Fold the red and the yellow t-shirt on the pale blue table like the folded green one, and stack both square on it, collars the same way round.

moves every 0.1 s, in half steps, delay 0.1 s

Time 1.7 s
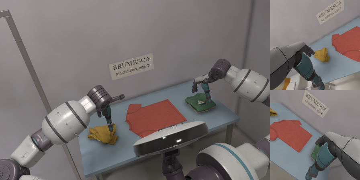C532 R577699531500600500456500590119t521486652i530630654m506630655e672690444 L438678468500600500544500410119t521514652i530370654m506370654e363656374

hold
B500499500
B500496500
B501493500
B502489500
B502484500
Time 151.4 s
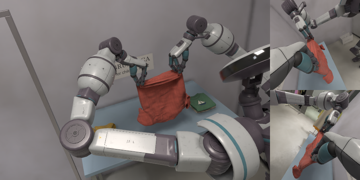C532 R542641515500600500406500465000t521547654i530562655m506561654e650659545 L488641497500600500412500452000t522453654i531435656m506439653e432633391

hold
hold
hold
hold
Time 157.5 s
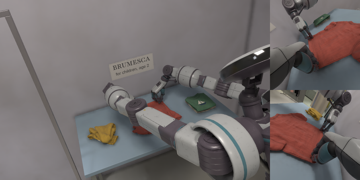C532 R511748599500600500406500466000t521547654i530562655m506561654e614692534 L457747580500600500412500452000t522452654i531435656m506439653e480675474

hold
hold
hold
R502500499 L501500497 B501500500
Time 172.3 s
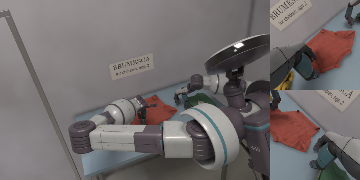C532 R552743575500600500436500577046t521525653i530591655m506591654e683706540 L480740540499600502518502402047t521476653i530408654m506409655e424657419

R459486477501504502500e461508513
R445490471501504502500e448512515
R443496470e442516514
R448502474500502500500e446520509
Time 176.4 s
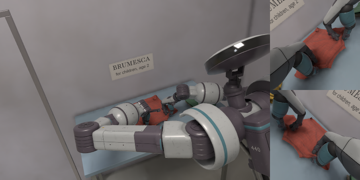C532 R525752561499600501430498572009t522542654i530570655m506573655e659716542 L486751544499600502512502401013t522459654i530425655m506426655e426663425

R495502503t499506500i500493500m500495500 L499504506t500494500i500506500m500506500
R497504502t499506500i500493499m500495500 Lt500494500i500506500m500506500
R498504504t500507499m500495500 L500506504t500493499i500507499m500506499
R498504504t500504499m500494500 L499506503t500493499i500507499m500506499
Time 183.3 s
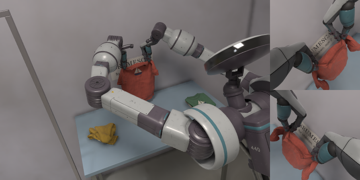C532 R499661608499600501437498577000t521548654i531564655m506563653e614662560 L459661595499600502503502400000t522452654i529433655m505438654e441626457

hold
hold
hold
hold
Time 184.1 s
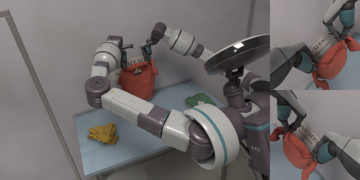C532 R499661608499600501437498577000t521548654i531564655m506563653e614662560 L459661595499600502503502400000t522452654i529433655m505438654e441626457

hold
R500496500500498500500 L498498501500504500500
R500492500500492500500 L498494501500508500500
R501488502500484500500 L500488500500516500500
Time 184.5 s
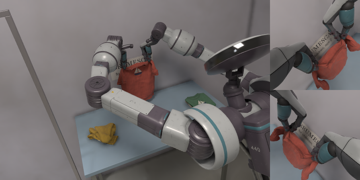C532 R498661608499600501435498576000t521548654i531564655m506563653e614662560 L458661595499600502500502400000t522452654i529433655m505438654e441627457

R501484502500478500500 L500482500500522500500
R501480502500474500500 L500480500500526500500
R501476502500470500500 L498478501499528498500e509500513
R503476501500470500500 L500476500499532498500
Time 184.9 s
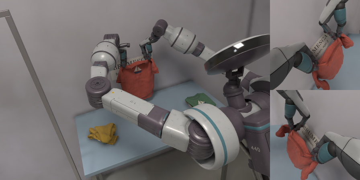C532 R499657608499600501422499563000t521548654i531564655m506563653e614660560 L458657595500600502483502402000t522452654i529433655m505438654e442628459

R503476501500470500500 L498474501500532500500
R503476501500468500500e497482499 L500476500500532500500
R500476500500468500500e494480499 L497476499500530500500
R501478502498472501500e494482499 L499478498499528498500
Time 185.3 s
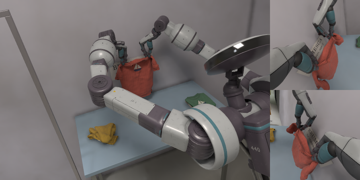C532 R499652608499600501410499544000t521548654i531564655m506563653e613657560 L458652595500600502461502408000t522452654i529433655m505438654e445628463

R501484502498476501500t505536484 L497484499499524498500
R501486502500482500500 L498486501500518500500
R501490502500488500500 L498490501498514501500
R502494499500494500500
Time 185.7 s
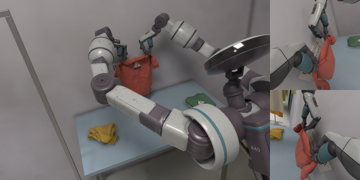C532 R499649609499600501405498532000t521548654i531564655m506563653e611655560 L458649595501600502449502414000t522452654i529433655m505438654e447628467

hold
hold
hold
R501500502 L500500500
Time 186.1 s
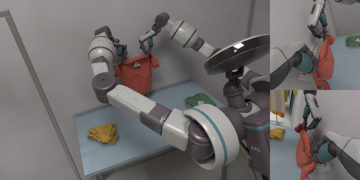C532 R499649608498600501405498531000t521548654i531564655m506563653e611655560 L458649595501600501448501415000t522452654i529433655m505438654e448628468

hold
hold
hold
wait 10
R500508500 L500510500
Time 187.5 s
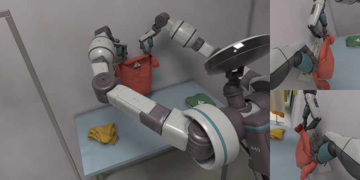C532 R499649609499600501405498531000t521548654i531564655m506563653e611655560 L458649595501600501448501415000t522452654i529433655m505438654e448628468

R502520499 L500520500
R501536497 L501536497
R501546497 L500544496
R501556494 L503556493e481522481
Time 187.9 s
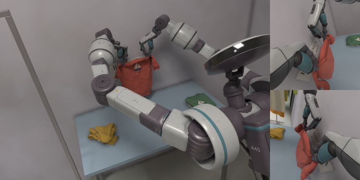C532 R499655608498600501405498531000t521548654i531564655m506563653e613659560 L458655595500600501448501415000t522452654i529433655m505438654e446632466

R503558491 L503558491
R505556482 L508556483
R508552476 L510552475
R512550466 L512550466
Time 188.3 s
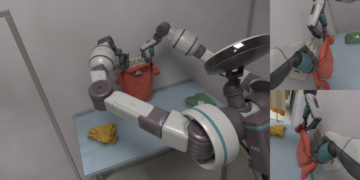C532 R500666605498600501405498531000t521548654i531564655m506563653e617668560 L460667592500600501448501415000t522452654i529433655m505438654e442637461

R516548459 L513546458
R517544453 L518546450e468516447
R521544451 L518544448
R518544448 L518542448
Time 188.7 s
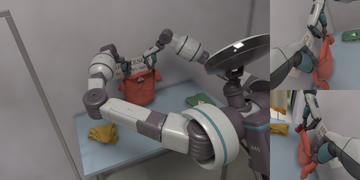C532 R503676596498600501405498531000t521548654i531564655m506563653e625677559 L463676583500600501448501415000t522452654i529433655m505438654e435641451

R520548449 L518548448
R517546453 L518546450
R517546456e533532495 L516546454
R517546456e533530495 L517546456e482514457
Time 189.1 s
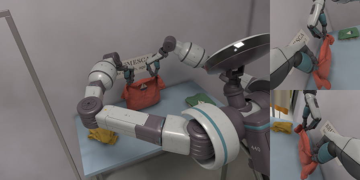C532 R507685586498600501405498531000t521548654i531564655m506563653e632685558 L466685573500600501448501415000t522452654i529433655m505438654e430646441

R517546456 L517546456
R517544456 L517542456
R517546456 L516544454
R515546457499498498500 L516544454
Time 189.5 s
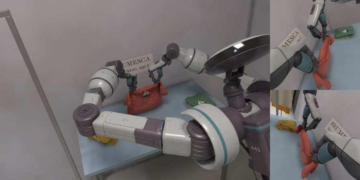C532 R511695577498600501405498531000t521548654i531564655m506563653e638692556 L470695564500600501448501415000t522452654i529433655m505438654e427649433

R515546457 L517546456
R517546456 L517546456e489512462
R517544456 L517544456e491510463
R517544456 L516544454e490510459
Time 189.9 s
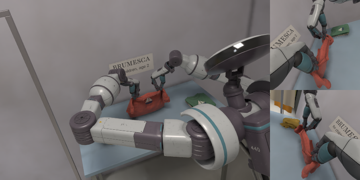C532 R514704568499600501405498531000t521548654i531564655m506563653e643698553 L473704555500600501448501415000t522452654i529433655m505438654e425652425

R517546456 L516546454
R516546454 L514546455
R517546456 L517544456
R517546456500502500500 L517546456500498500500
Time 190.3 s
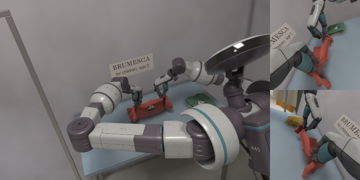C532 R517713559498600501405498531000t521548654i531564655m506563653e649705550 L476713546500600501448501415000t522452654i529433655m505438654e423655417

R517548453500504500500 L517546453
R516550451500504500500 L517548453500496500500
R517550453499504498500 L516550451500496500500e496510460
R517548453499504498500 L517548453500496500500e497506466
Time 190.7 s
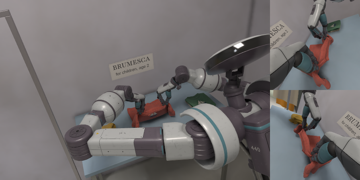C532 R521723549498600501406498534000t521548654i531564655m506563653e654711546 L480723536500600501451501413000t522452654i529433655m505438654e422658409

R517546456 L517546453499496498500
R517546456500504500500 L517546456499496498500
R514542460500504500500e520522483 L514542460500496500500
R513538461500510500500e515522483 L514538462500490500500
